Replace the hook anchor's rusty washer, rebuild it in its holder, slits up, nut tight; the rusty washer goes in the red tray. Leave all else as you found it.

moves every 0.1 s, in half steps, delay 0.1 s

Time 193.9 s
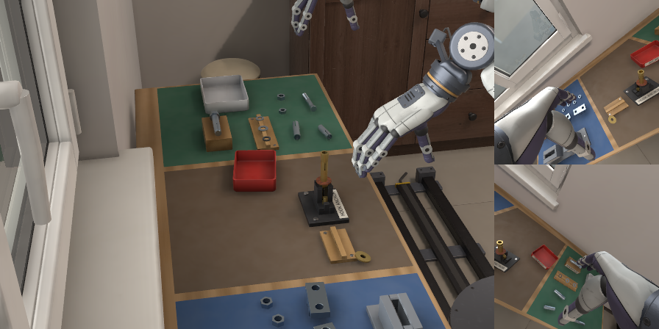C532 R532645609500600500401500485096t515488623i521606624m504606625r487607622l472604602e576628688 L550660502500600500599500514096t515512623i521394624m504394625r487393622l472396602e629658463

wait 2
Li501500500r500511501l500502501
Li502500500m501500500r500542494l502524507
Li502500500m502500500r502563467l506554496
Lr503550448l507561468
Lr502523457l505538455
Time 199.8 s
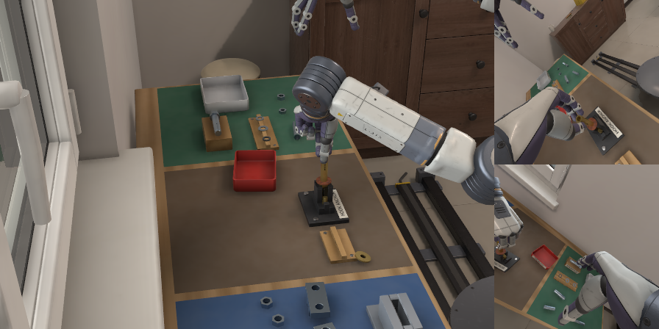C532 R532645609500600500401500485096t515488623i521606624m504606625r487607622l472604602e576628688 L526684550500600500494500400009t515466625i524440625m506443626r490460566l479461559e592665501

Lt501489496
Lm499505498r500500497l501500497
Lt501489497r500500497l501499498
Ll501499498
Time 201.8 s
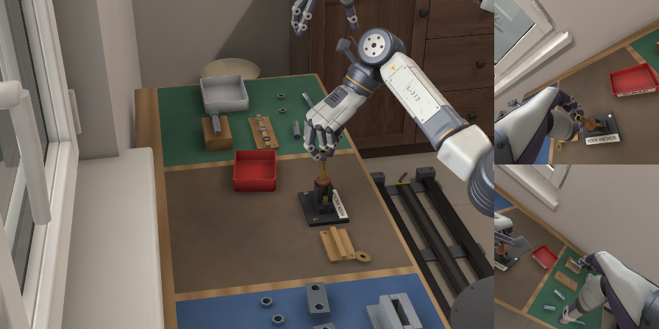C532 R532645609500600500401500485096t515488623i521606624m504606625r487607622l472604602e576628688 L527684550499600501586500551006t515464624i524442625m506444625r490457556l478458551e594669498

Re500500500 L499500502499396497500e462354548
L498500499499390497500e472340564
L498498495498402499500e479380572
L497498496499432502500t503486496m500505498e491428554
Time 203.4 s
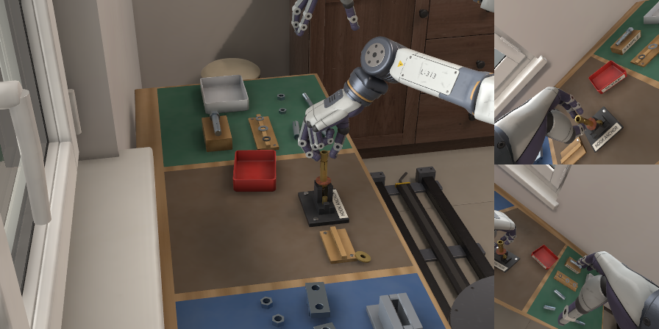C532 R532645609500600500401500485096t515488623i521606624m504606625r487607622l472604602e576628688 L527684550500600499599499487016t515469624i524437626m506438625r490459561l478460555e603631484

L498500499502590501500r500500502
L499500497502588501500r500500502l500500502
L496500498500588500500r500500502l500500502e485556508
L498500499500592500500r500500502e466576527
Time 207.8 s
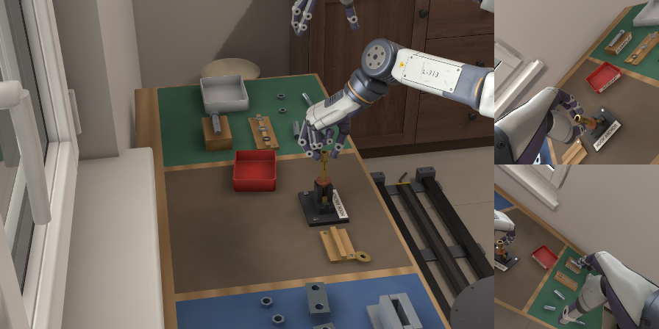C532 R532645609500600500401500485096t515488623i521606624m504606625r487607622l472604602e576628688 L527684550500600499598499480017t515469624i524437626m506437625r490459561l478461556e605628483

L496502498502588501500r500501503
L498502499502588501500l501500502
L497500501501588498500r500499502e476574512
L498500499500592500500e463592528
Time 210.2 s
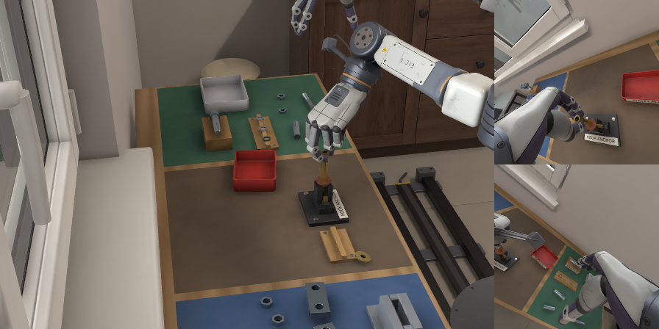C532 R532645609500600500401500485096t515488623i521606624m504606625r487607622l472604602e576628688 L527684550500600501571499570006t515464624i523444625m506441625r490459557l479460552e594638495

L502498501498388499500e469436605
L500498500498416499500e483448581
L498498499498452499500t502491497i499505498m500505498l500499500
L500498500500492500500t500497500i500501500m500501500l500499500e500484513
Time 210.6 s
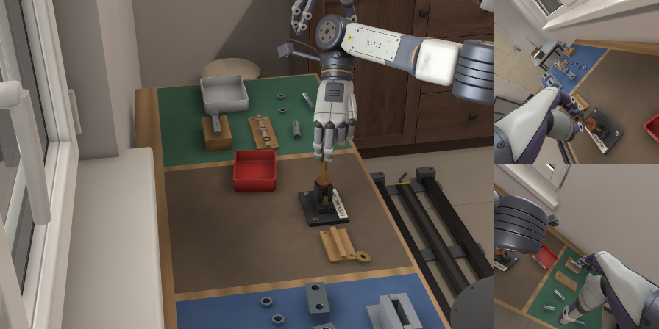C532 R532645610500600500401500485096t515488623i521606624m504606625r487607622l472604602e576628688 L527684550500600500512500599006t515464624i523444625m506441625r490458557l478459551e587628515

L501498498501526498500t500501500i500499500m500499500l500501500
L501498498500568500500t500503500i500497500m500497500l500501500
L501500498500600500500e536480422
L503500499500616500500m500498500
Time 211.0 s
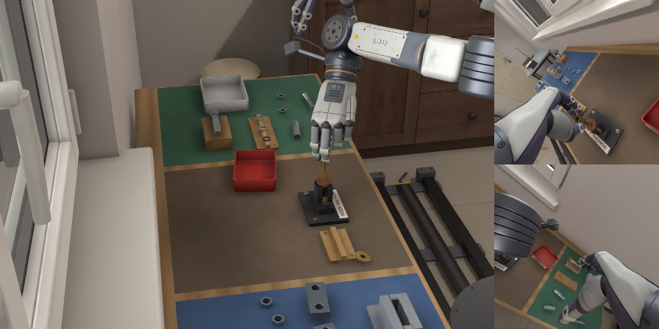C532 R532645609500600500401500485096t515488623i521606624m504606625r487607622l472604602e576628688 L527684550500600500538500592011t515467624i524441625m506439625r490458557l478460551e588625512

L503498499501618498500t500501500i500498500m500500499r500501501l501500501
L502500501501618498500i500497500m500501500r500501502e554512404
L500500500502616501500i500498500m500500501r500501503l501501503
L501500498502612501500t500501500m500499501r500501504l500501503
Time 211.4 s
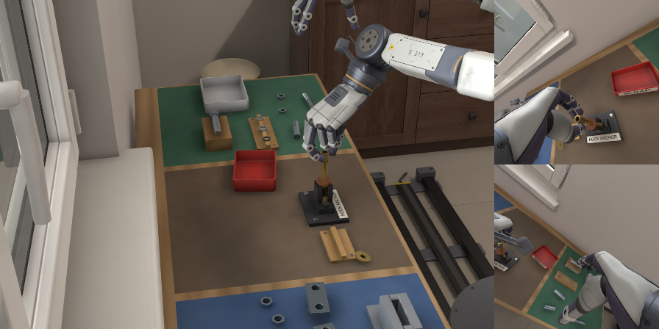C532 R532645609500600500401500485096t515488623i521606624m504606625r487607622l472604602e576628688 L527684550501600499594499534014t514468624i524439625m506439625r491459558l479460552e598624494

L499500497502606501500i500499500e541522442
L499500497502598501500l500500502
L498498499502592501500r500500502
L498500499503588499500m501500500l500500502
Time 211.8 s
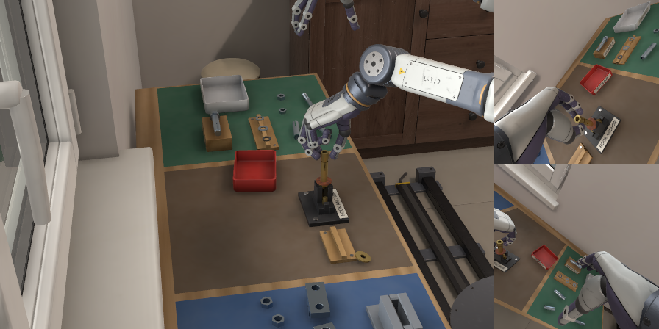C532 R532645609500600500401500485096t515488623i521606624m504606625r487607622l472604602e576628688 L527684550500600499593500463016t514469624i524438625m506438625r491460562l478461555e606629481

L496500498503586499500r500500502
L498500499500588500500r500500502l500500502e477578511
L497500501500594500500r500500502e459596533
L498504499500604500500l501500502
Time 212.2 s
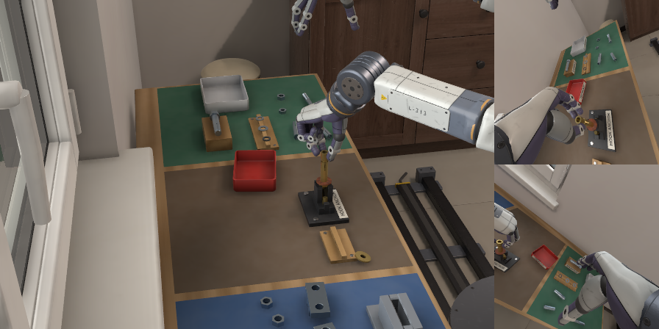C532 R532645609500600500401500485096t515488623i521606624m504606625r487607622l472604602e576628688 L527683550500600499554500416016t514469624i524437625m507438625r491460564l478461558e605640480

L500504500500600500500t501496500i500504500m500505500r499500502
L499500502500572500500
L502500501500536500500i500504500m500505500
L500498500500498500500t500501500i500504500m500501500
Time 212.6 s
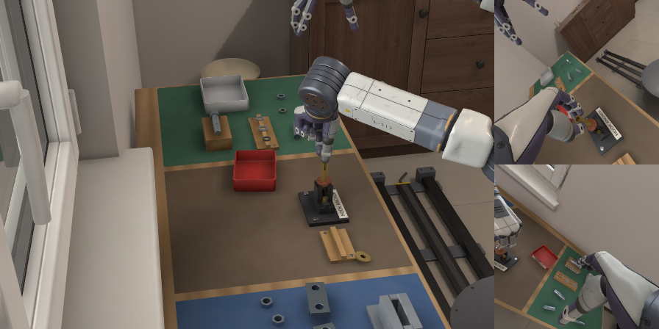C532 R532645609500600500401500485096t515488623i521606624m504606625r487607622l472604602e576628688 L527684550500600500499500400010t515466624i524441625m507441626r490460566l479461559e595650491

L499500497500462500500i500505500
L499500497497424501500i500505500
L501500498497400501500t501493498i499501499m499504498r500499499
L502498501501398503500t502488497i499501499m499506498r500500497l500500498e545474447
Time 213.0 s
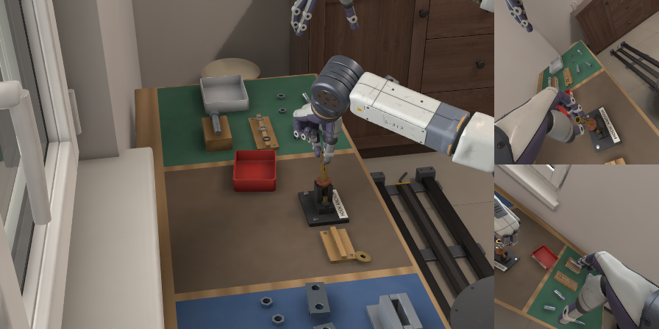C532 R532645609500600500401500485096t515488623i521606624m504606625r487607622l472604602e576628688 L527684549500600499532499405010t515468624i524445626m507442626r490460566l479461559e599650487

L502500501502402501500t502484495i499503498m499508497
L501498503502404501500i499505498r500500497l501500497
L501498503502406501500t501487496i499506498m500509496r500500497
L501498503500404500500r500500497l501499498
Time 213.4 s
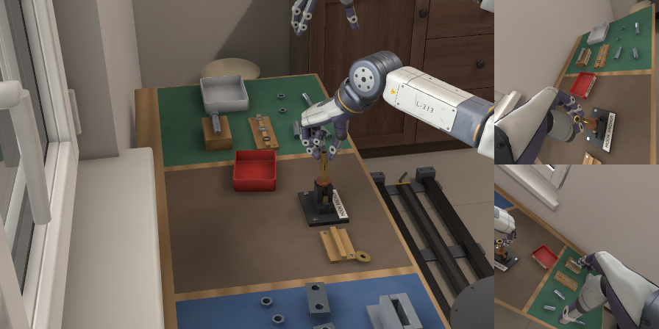C532 R532645609500600500401500485096t515488623i521606624m504606625r487607622l472604602e576628688 L527684550500600500585500447006t515465624i524444625m506442626r490460563l479461557e606644479

L499498502500398500500r500500497l500500498
L499498502500394500500r500500497l500500498
L499498502500388500500
L499498502500382500500r500499498l500499498
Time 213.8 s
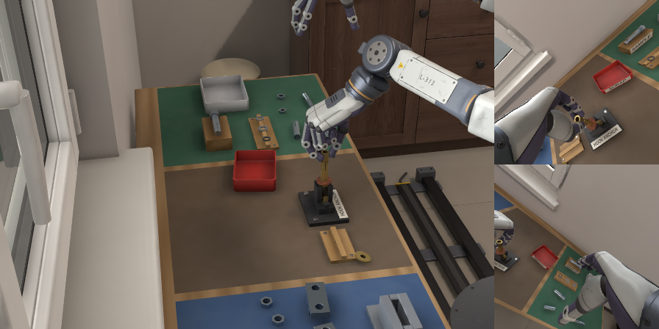C532 R532645609500600500401500485096t515488623i521606624m504606625r487607622l472604602e576628688 L527684550500600500599500515006t515465624i524444625m507442626r490460559l479460554e602640484

L499498502498380499500e441486593
L499500502498382499500e446476601
L499500502498382499500r500499498l500499498e456450608
L499498502498388499500e468440607
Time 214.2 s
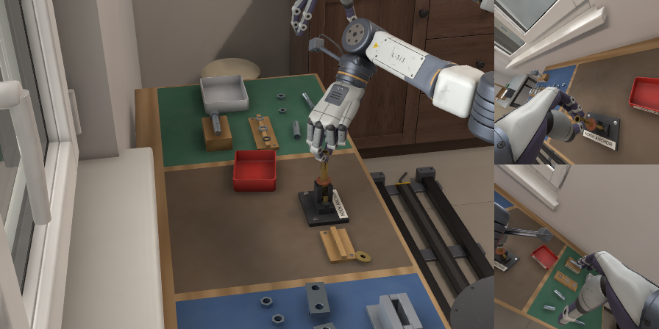C532 R532645609500600500401500485096t515488623i521606624m504606625r487607622l472604602e576628688 L527684550499600501556500583006t515465624i524444625m507442626r490460558l478459552e591636500

L502498501498416499500e482448583
L502498501500448500500r500498499e491470552
L501498498501476498500
Lt500492498i499502499m499507497
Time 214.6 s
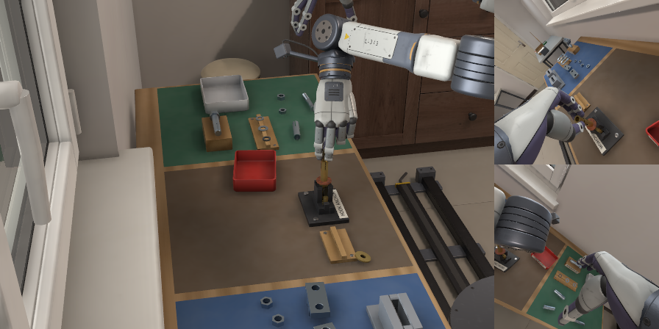C532 R532645610500600500401500485096t515488623i521606624m504606625r487607622l472604602e576628688 L527684550499600500507500600006t515465624i524444625m507442626r490458556l478458551e587627517

hold
hold
L500498500500514500500t500494498m500504498
L500498500500532500500t500498500i500501500m500501500
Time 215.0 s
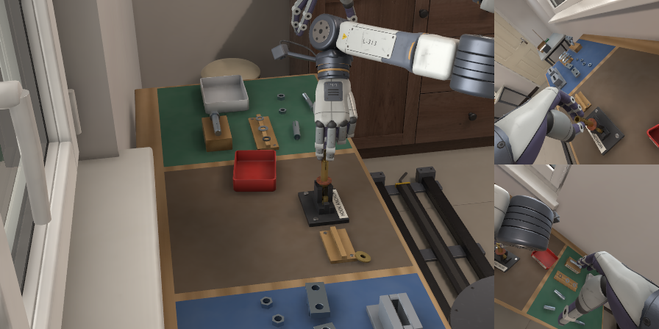C532 R532645609500600500401500485096t515488623i521606624m504606625r487607622l472604602e576628688 L527684550500600500506500600007t515466624i524444625m506442626r490457556l478458551e587627518

L501498498500566500500t500501500i500499500m500499500e521480450
L501500498500598500500t500503500i500497500m500497500
L501500498500614500500t500503500i500496500m500496500
L503500499502616501500m500497500e550498402
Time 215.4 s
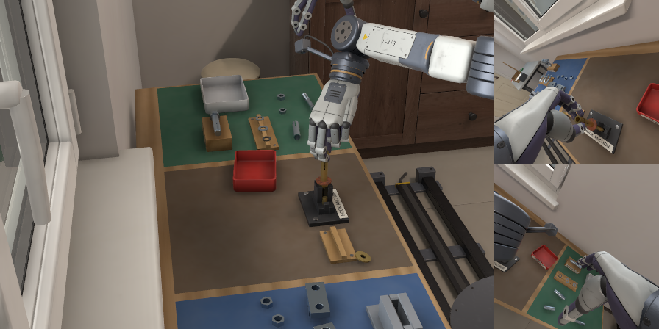C532 R532645609500600500401500485096t515488623i521606624m504606625r487607622l472604602e576628688 L527684550500600500556500583012t515468624i524441625m506440626r490457556l478458551e590624508

L502500501502616501500i500497500m500497500r500501501l500501501
L501500498500616500500r500501502e555518411
L501500498500614500500r500502506l501502505
L501500498503606499500i500499500m500500499r500501505l501501504e541522442
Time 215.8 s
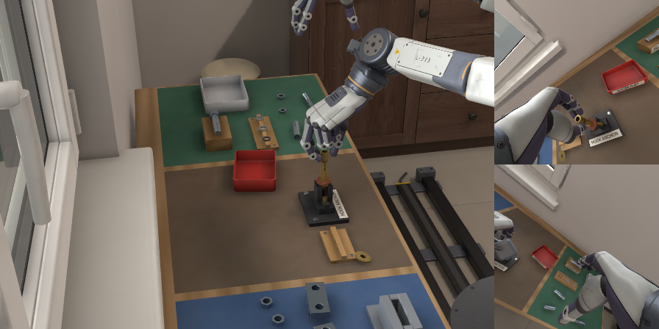C532 R532645609500600500401500485096t515488623i521606624m504606625r487607622l472604602e576628688 L527684550500600499599500516017t515469625i524438625m506437626r490458557l478459552e601625490

L498500499503598499500
L496500498502592501500r500500502l500500502
L498502499502588501500r500500502e506536483
L498502499503586499500l500500502e491556495
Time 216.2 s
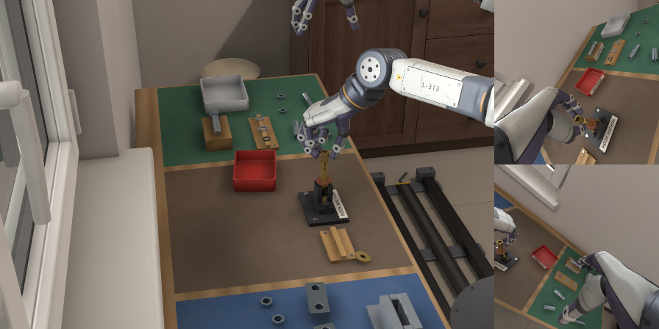C532 R532645609500600500401500485096t515488623i521606624m504606625r487607622l472604602e576628688 L527684550500600499587500450017t515470625i524437625m506437625r490459562l478460556e607631480

L498500499500588500500r500500502e478578509
L498502499500592500500l500500502e460596529
L498502499500604500500r500500502
L500502500501602498500t500494499i500504500m500504500l501501502
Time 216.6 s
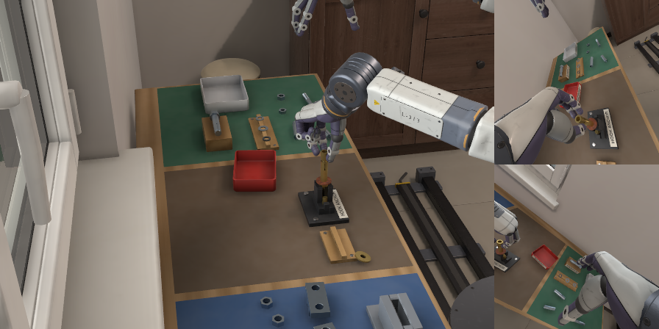C532 R532645609500600500401500485096t515488623i521606624m504606625r487607622l472604602e576628688 L527683550500600500541500409017t515470625i524437625m506437625r490459564l478460558e603645482

L499500502502576501500t500494499
L499498502500540500500t500495500i500504500m500504500
L500498500499502502500t500501500i500505500m500504500
L501500498497466501500t500499500i500501500m500501500
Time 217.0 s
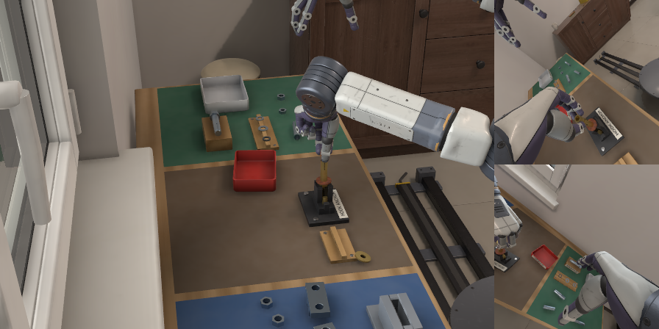C532 R532645609500600500401500485096t515488623i521606624m504606625r487607622l472604602e576628688 L527684550500600500497500400010t515466625i524441625m506440625r490459566l479461560e595650492

L502500496498426499500t500492498i499502499m500502499r500500499l500499498
L501500498500402500500t501485495i499503498m500503497r500500497l500500497
L502498501501398503500i499505498m500505497l501500497
L501498503501402503500t502487496i499507498m500508497r499500497l501500497
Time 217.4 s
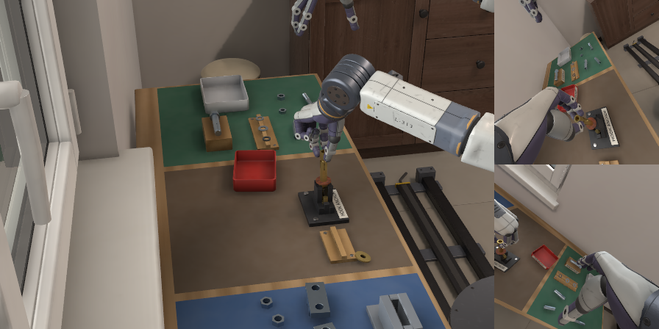C532 R532645609500600500401500485096t515488623i521606624m504606625r487607622l472604602e576628688 L527684549500600499548499412007t515463624i524442625m506440625r491459564l479461558e601649484

L501498503502406501500t502489496r499500497e522458480
L499498502500406500500l500500498e507468495
L500498500500404500500t502488496r500499497l500500498
L499498502500398500500
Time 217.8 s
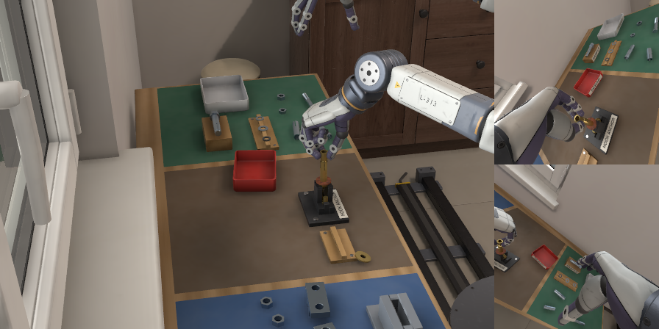C532 R532645609500600500401500485096t515488623i521606624m504606625r487607622l472604602e576628688 L527684550500600499592500460006t515464624i524443625m506441625r490459560l479461555e606642479

L499498502500394500500t503487496r500499497l500499498
L498500504500388500500
L499498502500384500500e444482579
L499498502500382500500r500499498l500499499
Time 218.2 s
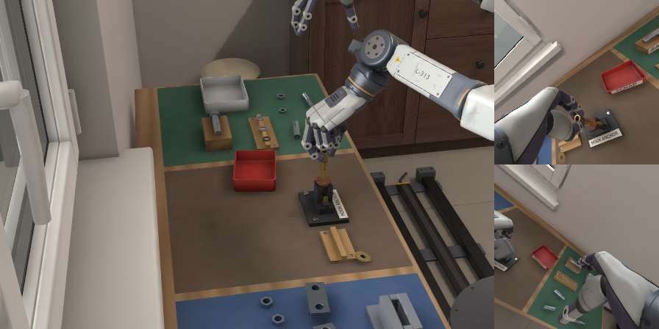C532 R532645609500600500401500485096t515488623i521606624m504606625r487607622l472604602e576628688 L527684550500600501594500533006t515464624i524443625m506441625r490458557l479460552e599639487

L499500502498380499500e447476599
L501502503499382497500e457450606
L502498501498386499500e468434607
L500498500498414499500e481448585
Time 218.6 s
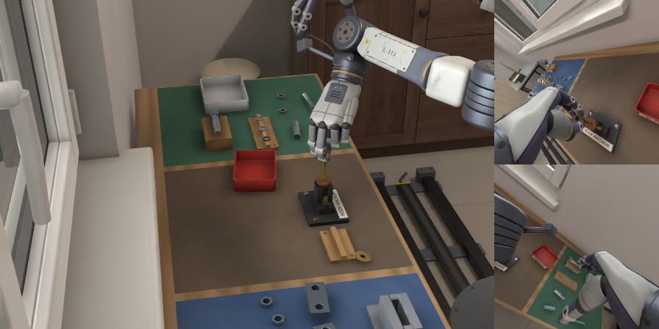C532 R532645609500600500401500485096t515488623i521606624m504606625r487607622l472604602e576628688 L527684550500600501539499592006t515464624i524443625m506441625r490458556l478459552e589633505

L500498500498450499500t502490497i499504499m500506498l500499499e491470554
L500498500500488500500t500497499i500501499m500502499l500499500
L501498498500522500500t500501500i500499500m500499500l500500501
L501500498501564498500t500503500i500497500m500497500l500501501e521482450
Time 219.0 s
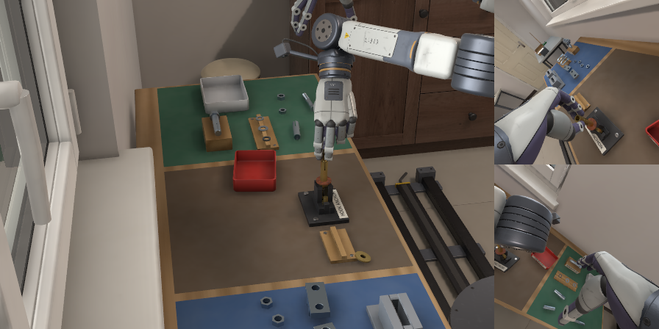C532 R532645609500600500401500485096t515488623i521606624m504606625r487607622l472604602e576628688 L527684550500600500512500599008t516464624i524442625m506441626r490458556l478458551e587626517

L501498498501598498500t500503500i500497500m500496500
L501498498500614500500m500497500
L503500499500616500500i500498500m500499500r500500501e549498404
L500502500500616500500t500501500r500503503l501501503
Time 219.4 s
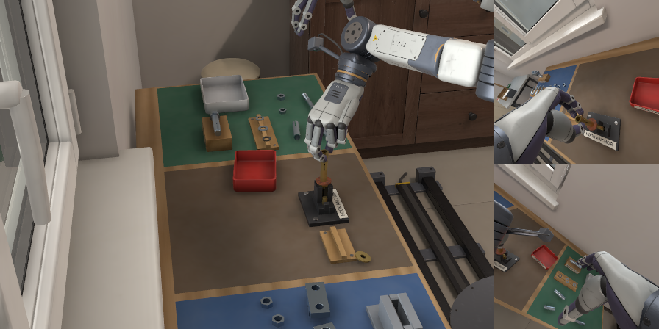C532 R532645609500600500401500485096t515488623i521606624m504606625r487607622l472604602e576628688 L527683550500600500571500570014t515468624i525439625m506437625r490458556l478459552e593623503

L500500500503616499500i499499500r500502506e555518409
L501500498503612499500t500501500r500501504
L501500498502606501500r500500503l501502503e544520440
L500500500502600501500r500500502l501502503
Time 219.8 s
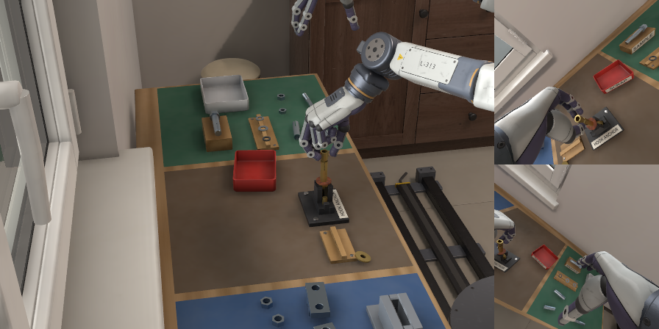C532 R532645609500600500401500485096t515488623i521606624m504606625r487607622l472604602e576628688 L527683550501600499600499498016t515468624i524438625m506437625r490460561l478460555e603626486

L498500499502592501500r500500502
L496500498503588499500r500500502l500500502
L496500498503586499500r500500502
L498500499502588501500r500500502l500499501e478574509
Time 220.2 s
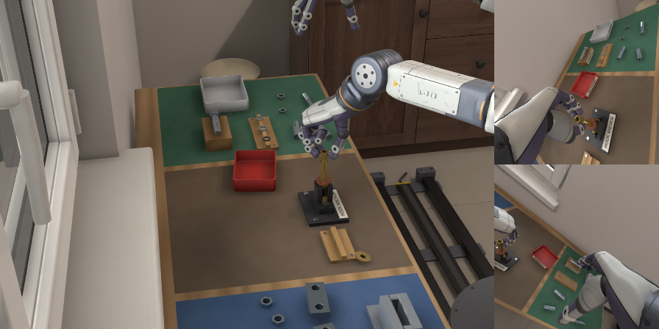C532 R532645609500600500401500485096t515488623i521606624m504606625r487607622l472604602e576628688 L527683550500600500578499438016t515469624i524438625m506437625r490460564l479462558e607633480

L500502500500592500500r500500502l500499501e464596526
L498504499500604500500
L498502499500602500500t500496500i500504500m500505500
L499500502500576500500
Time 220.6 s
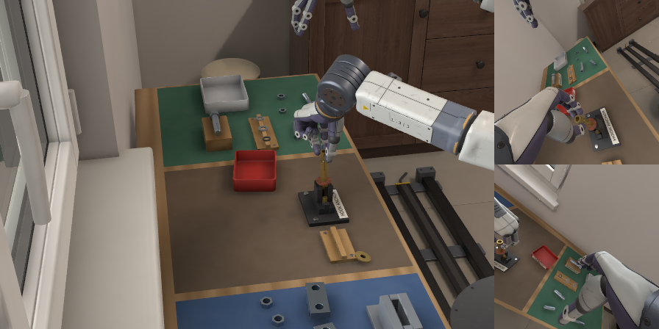C532 R532645609500600500401500485096t515488623i521606624m504606625r487607622l472604602e576628688 L527684549500600500522500402016t515468624i524438625m506437625r490460566l478461559e600648485

L501498503500538500500t500496500i500505500m500506500
L500498500500502500500t499501500i500505500
L501500498499466502500i500503500m500500499
L502502496497428501500t500494498i500501499m500503498
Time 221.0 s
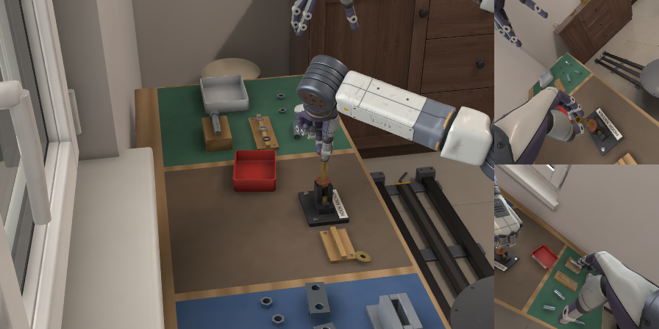C532 R532645609500600500401500485096t515488623i521606624m504606625r487607622l472604602e576628688 L527683550500600500502500400010t515468625i524443626m506442626r490460566l478461559e595649492

L501500498500402500500t501487496i499502498m500505497r500500497l501499498
L500498500500398500500t503483495i499504498m499507497
L501498503502402501500t503485496i499506498r500500497l501499497
L501498503499404502500t502487496m499507497r500500497e522458480
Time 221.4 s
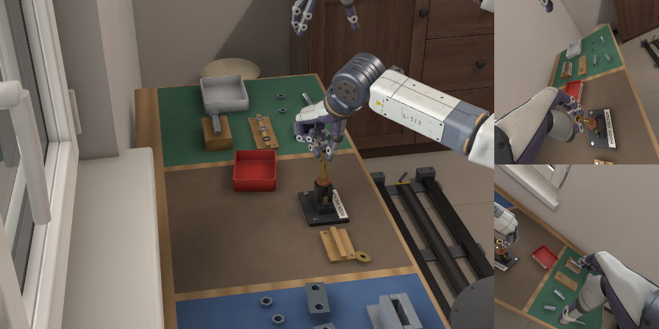C532 R532645609500600500401500485096t515488623i521606624m504606625r487607622l472604602e576628688 L527684549501600499562499421007t515464624i524442625m506442625r490460563l479460557e603648481

L501498503500406500500r500500497l500500498e507468495
L501498503500404500500i498508497m500507497r500500497l500500498
L499500502502400501500
L499498502499394502500t502488496r500499497l500499498
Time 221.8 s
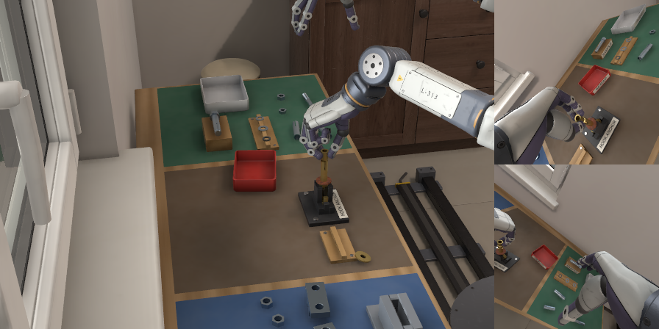C532 R532645609500600500401500485096t515488623i521606624m504606625r487607622l472604602e576628688 L527684550501600500597499476006t515464624i524442625m506443625r490460560l479460555e605642480

L499498502500388500500
L499498502500384500500e444480579
L497498501498380499500r499499498l500499498
L499500502498380499500e447474599
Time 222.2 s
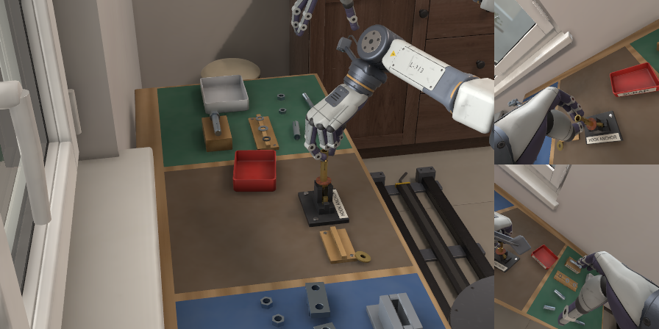C532 R532645609500600500401500485096t515488623i521606624m504606625r487607622l472604602e576628688 L527683550500600501586500552006t515464624i524442625m506443625r490459558l479459553e597638490

L501500503498380499500e457452606
L500498500498388499500t503488496r500498499l500500499e469438605
L500498500498414499500e481448585
L500498500498446499500e491468556
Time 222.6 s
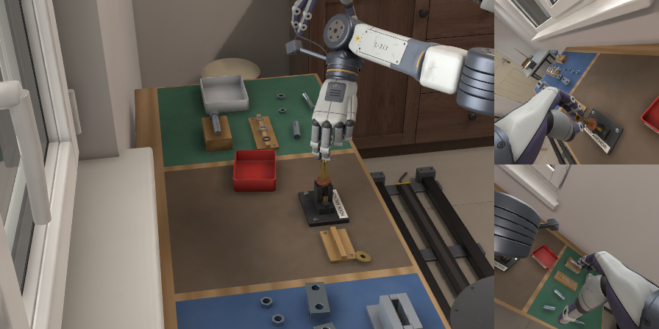C532 R532645609500600500401500485096t515488623i521606624m504606625r487607622l472604602e576628688 L527684550500600500523500597006t515464624i524442625m506443625r490457556l478458551e588630511

L500498500501474498500
hold
hold
hold
